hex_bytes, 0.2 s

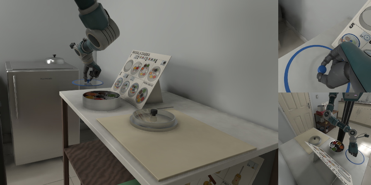R -276 246 1251, -26 95 19, 59 0 81, 8, tips 15 29 124, 16 61 126, 7 44 67, -10 40 59, -21 40 53. Base. Camera 340, 1 24 97, 100 -6 0

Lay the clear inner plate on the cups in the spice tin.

67C7326B277E805967FFF8008008008008008008008017F48008008007FC80A7F1800800800
